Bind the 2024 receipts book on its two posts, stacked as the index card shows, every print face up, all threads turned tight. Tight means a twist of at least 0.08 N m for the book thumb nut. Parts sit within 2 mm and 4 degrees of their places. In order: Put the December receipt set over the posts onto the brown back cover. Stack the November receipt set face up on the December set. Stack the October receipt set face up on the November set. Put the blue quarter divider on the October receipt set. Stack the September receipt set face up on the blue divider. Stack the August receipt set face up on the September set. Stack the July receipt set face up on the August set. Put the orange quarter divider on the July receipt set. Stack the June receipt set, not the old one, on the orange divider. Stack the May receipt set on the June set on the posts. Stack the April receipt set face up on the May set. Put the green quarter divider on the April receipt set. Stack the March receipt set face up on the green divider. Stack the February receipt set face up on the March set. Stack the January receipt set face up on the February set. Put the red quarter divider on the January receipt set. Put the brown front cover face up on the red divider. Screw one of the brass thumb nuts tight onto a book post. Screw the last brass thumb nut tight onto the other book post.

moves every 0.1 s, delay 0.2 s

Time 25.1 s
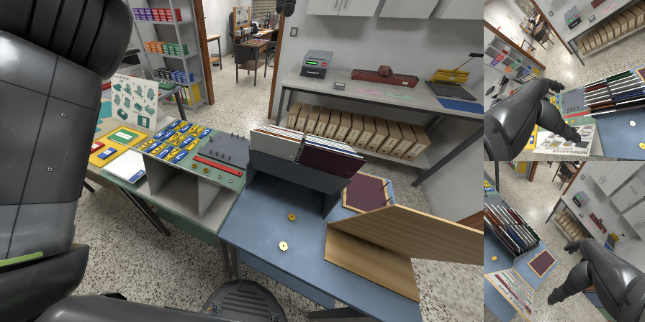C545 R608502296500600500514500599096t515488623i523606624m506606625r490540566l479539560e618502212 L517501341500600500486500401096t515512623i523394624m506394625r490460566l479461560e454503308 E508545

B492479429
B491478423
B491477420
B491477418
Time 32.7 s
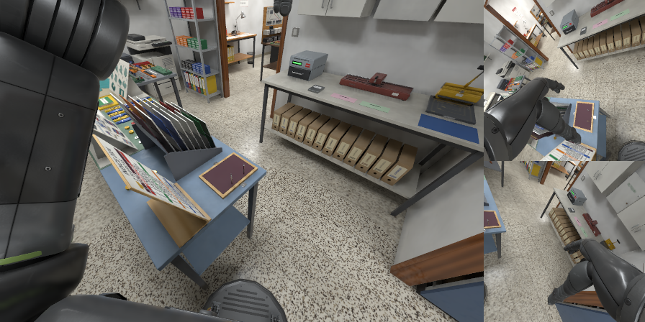C545 R607502296500600500514500599096t515488623i523606624m506606625r490540566l479539560e617502212 L516501341500600500486500401096t515512623i523394624m506394625r490460566l479461560e452503309 E508545

B504483516
B504480519
B505478523
B506476526
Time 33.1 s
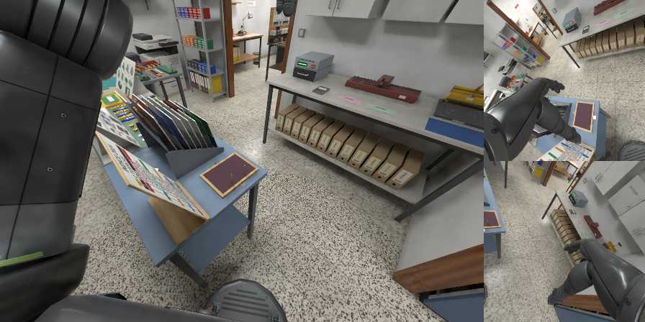C545 R608502296500600500514500599096t515488623i523606624m506606625r490540566l479539560e617503212 L517501341500600500486500401096t515512623i523394624m506394625r490460566l479461560e453503308 E508545

B506473529
B507470531
B508467534
B509464537
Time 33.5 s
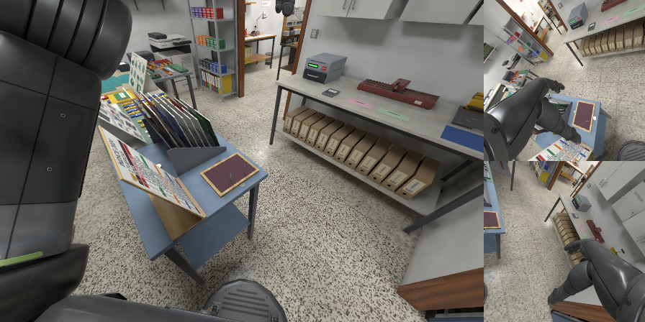C545 R608502296500600500514500599096t515488623i523606624m506606625r490540566l479539560e617502213 L517501341500600500486500401096t515512623i523394624m506394625r490460566l479461560e453503308 E508545

B509462540
B510459542
B510457544
B511455547
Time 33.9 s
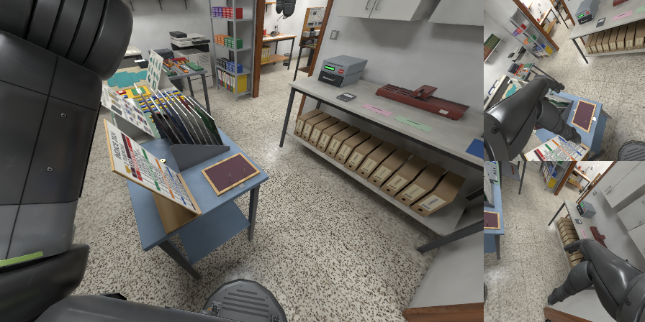C545 R608502296500600500514500599096t515488623i523606624m506606625r490540566l479539560e620502215 L517501341500600500486500401096t515512623i523394624m506394625r490460566l479461560e454503308 E508545

B512454549
B513451551
B513449553
B513448555
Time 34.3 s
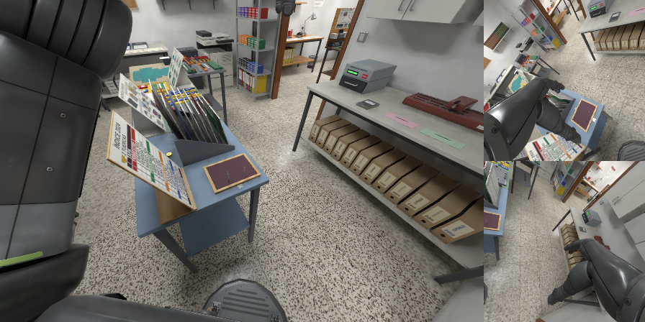C545 R608502296500600500514500599096t515488623i523606624m506606625r490540566l479539560e617502213 L517501341500600500486500401096t515512623i523394624m506394625r490460566l479461560e453503309 E508545

B514446556
B515444558
B515443560
B515443560
